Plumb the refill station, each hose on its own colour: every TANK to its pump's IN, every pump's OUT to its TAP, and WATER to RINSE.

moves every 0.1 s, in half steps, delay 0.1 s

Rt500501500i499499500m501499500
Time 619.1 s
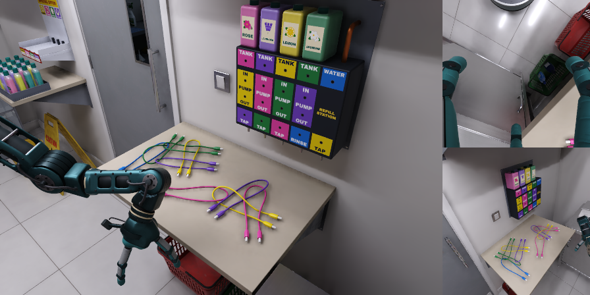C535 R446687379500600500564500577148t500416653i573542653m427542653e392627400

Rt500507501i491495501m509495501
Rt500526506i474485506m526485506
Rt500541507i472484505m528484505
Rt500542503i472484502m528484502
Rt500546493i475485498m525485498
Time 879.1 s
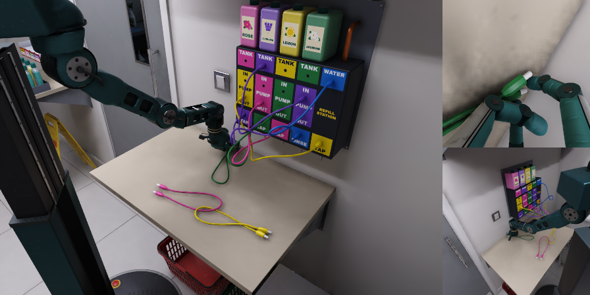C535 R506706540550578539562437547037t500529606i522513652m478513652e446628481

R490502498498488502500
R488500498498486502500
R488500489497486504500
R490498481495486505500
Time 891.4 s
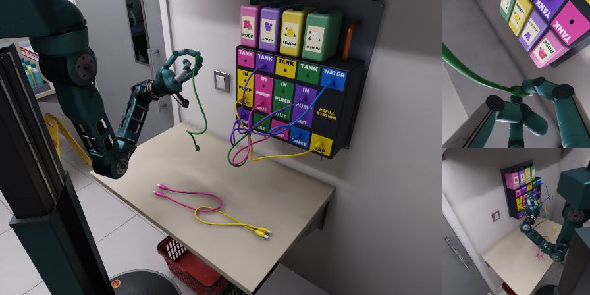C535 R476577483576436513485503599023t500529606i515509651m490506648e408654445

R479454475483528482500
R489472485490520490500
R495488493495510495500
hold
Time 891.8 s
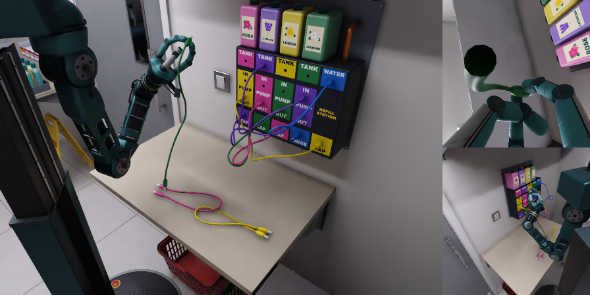C535 R472568478571430507504514599022t500529606i515509651m490506648e409654446

hold
hold
hold
hold
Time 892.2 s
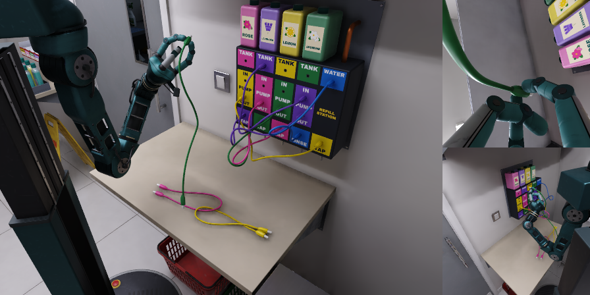C535 R472568478570429507505515599023t500529606i515509651m490506648e409654446

hold
hold
hold
hold
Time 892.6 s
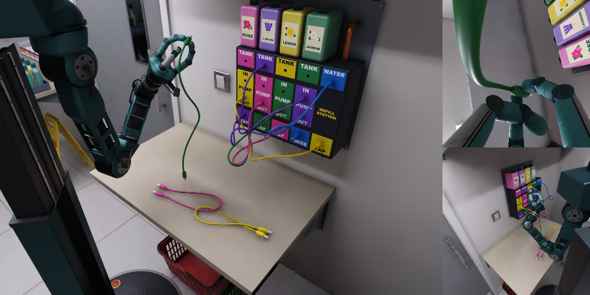C535 R472569478570429507505514599022t500529606i515509651m490506648e409654446

hold
hold
hold
hold
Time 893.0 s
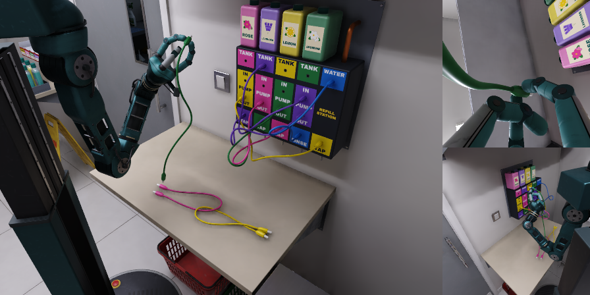C535 R472569478570429507505514599023t500529606i515509651m490506648e409654446

hold
hold
hold
hold
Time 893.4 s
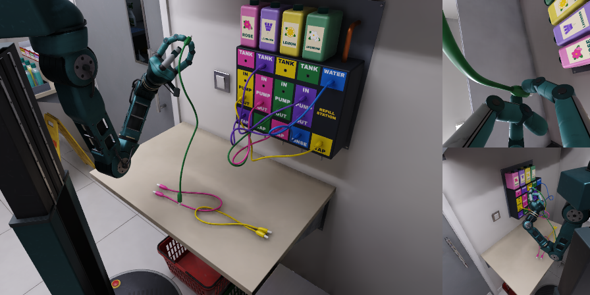C535 R472569478570429507505514599023t500529606i515509651m490506648e409654446

hold
hold
hold
hold
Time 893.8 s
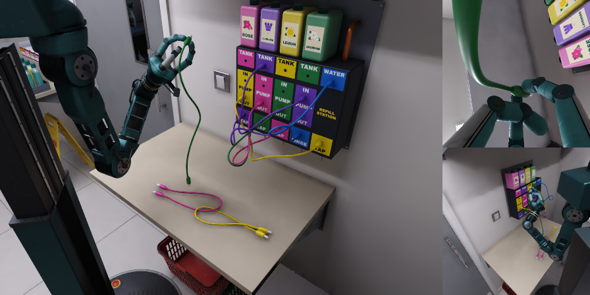C535 R472569478570429507505514599022t500529606i515509651m490506648e409654446

hold
hold
hold
hold
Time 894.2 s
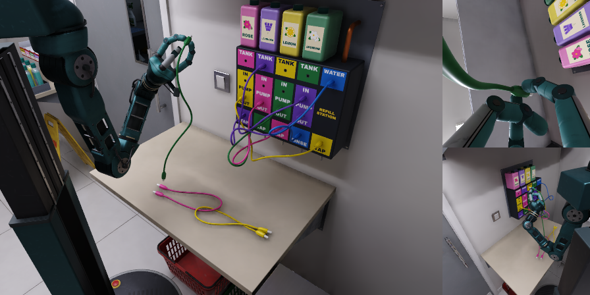C535 R472569478570429507505514599023t500529606i515509651m490506648e409654446

hold
hold
hold
hold
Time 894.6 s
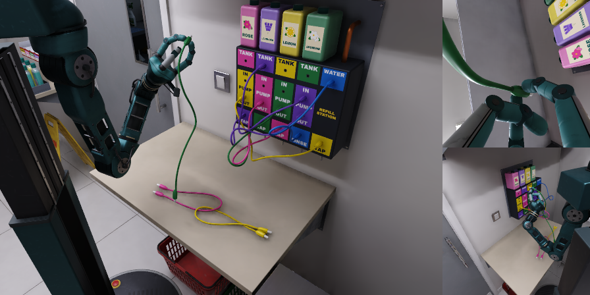C535 R472569478570429507505514599022t500529606i515509651m490506648e409654446

hold
hold
hold
hold
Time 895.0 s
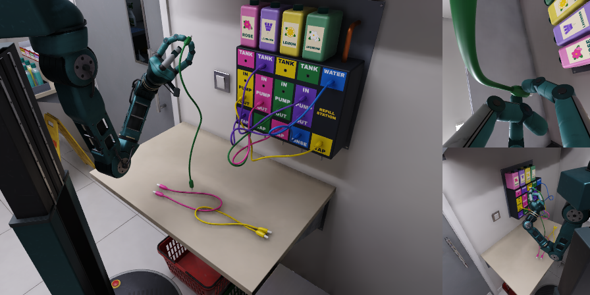C535 R472569478570429507505514599023t500529606i515509651m490506648e409654446

hold
hold
hold
hold
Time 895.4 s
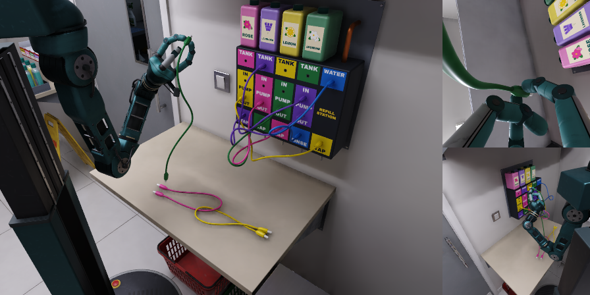C535 R472569478570429507505514599023t500529606i515509651m490506648e409654446

hold
hold
hold
hold
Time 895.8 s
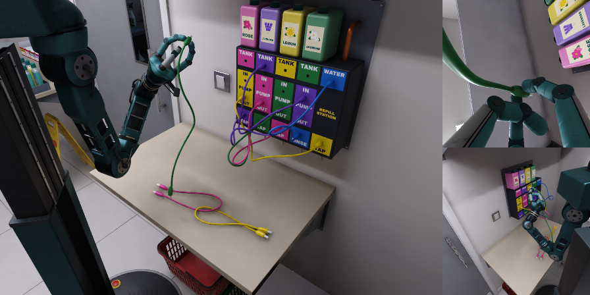C535 R472569478570429507505514599022t500529606i515509651m490506648e409654446

hold
hold
hold
hold
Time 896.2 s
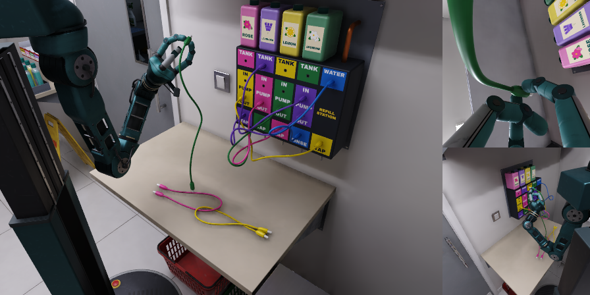C535 R472569478570429507505514599023t500529606i515509651m490506648e409654446

hold
hold
hold
hold
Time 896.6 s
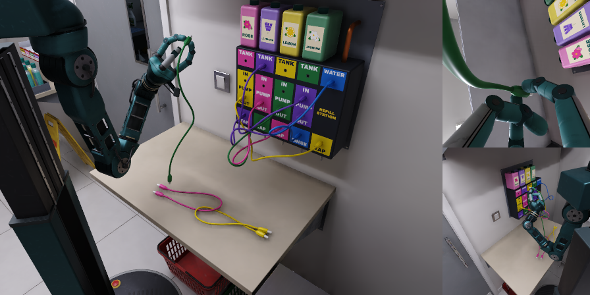C535 R472569478570429507505514599022t500529606i515509651m490506648e409654446

hold
hold
hold
hold
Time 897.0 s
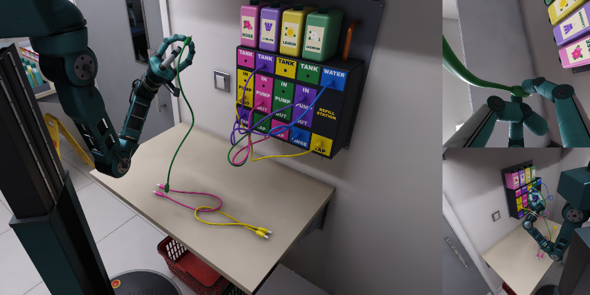C535 R472569478570429507505514599023t500529606i515509651m490506648e409654446

hold
hold
hold
hold
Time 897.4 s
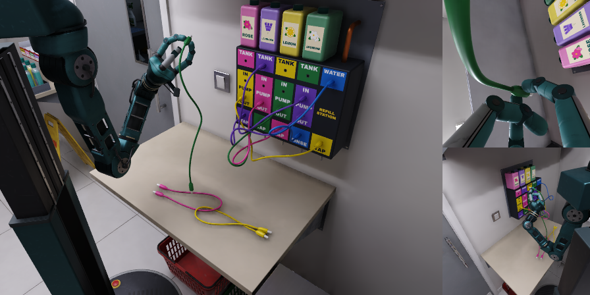C535 R472569478570429507505514599023t500529606i515509651m490506648e409654446

hold
hold
hold
hold
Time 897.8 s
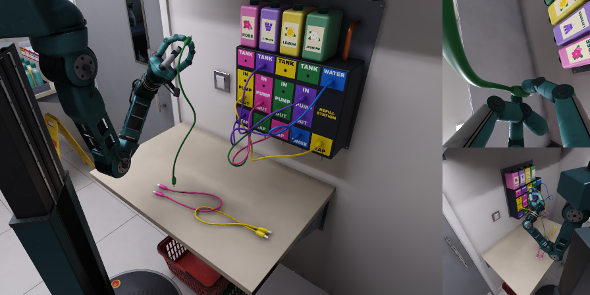C535 R472569478570429507505514599022t500529606i515509651m490506648e409654446

hold
hold
hold
hold
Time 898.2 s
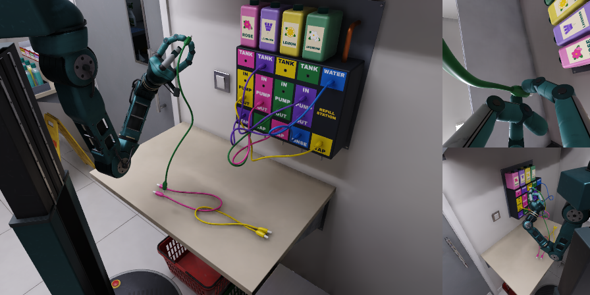C535 R472569478570429507505514599023t500529606i515509651m490506648e409654446

hold
hold
hold
hold
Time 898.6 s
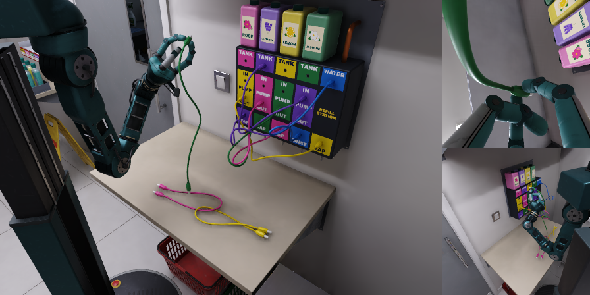C535 R472569478570429507505514599022t500529606i515509651m490506648e409654446

hold
hold
hold
hold
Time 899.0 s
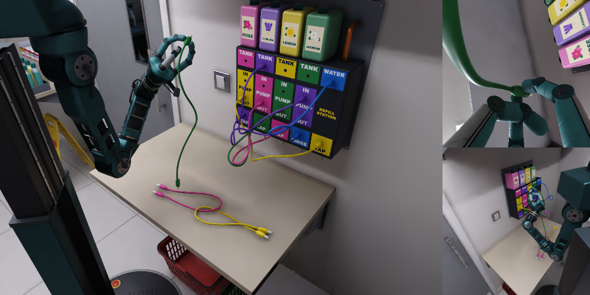C535 R472569478570429507505514599023t500529606i515509651m490506648e409654446

hold
hold
hold
hold
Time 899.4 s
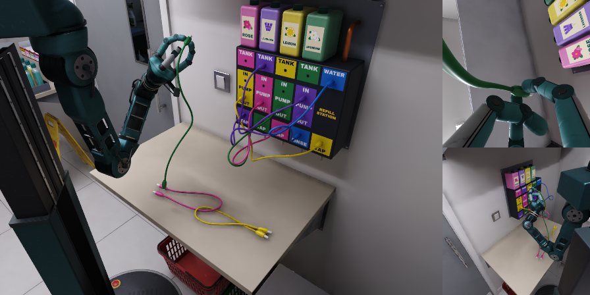C535 R472569478570429507505514599023t500529606i515509651m490506648e409654446

hold
hold
hold
hold
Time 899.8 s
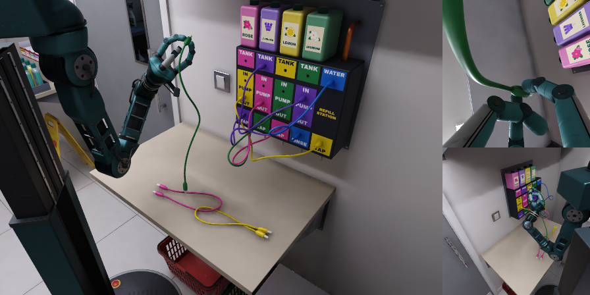C535 R472569478570429507505514599022t500529606i515509651m490506648e409654446

hold
hold
hold
hold
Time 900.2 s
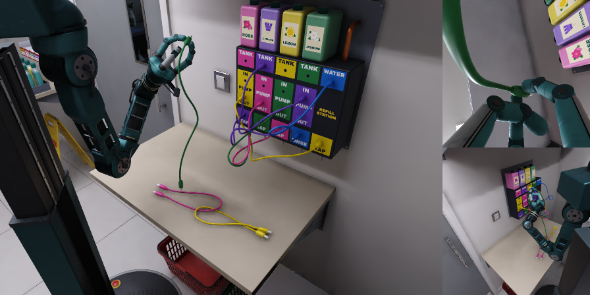C535 R472569478570429507505514599023t500529606i515509651m490506648e409654446

hold
hold
hold
hold
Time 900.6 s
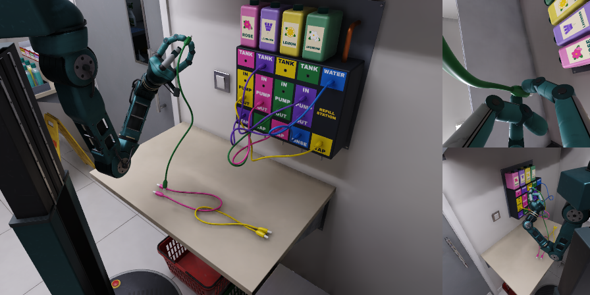C535 R472569478570429507505514599022t500529606i515509651m490506648e409654446

hold
hold
hold
hold
